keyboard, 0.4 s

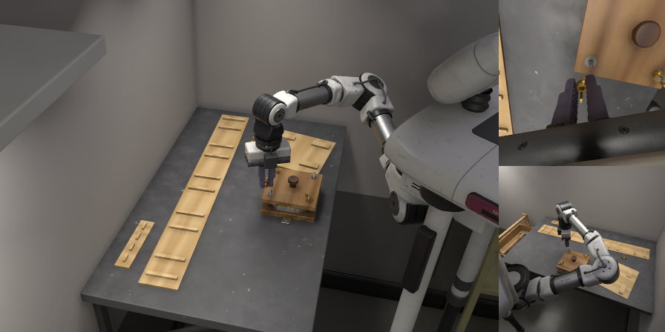R 54 874 1102, 0 100 0, 98 0 20, 12. Base. Camera 987, 1 60 80, 100 -1 0

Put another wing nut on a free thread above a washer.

> d93 w60 q13 x12
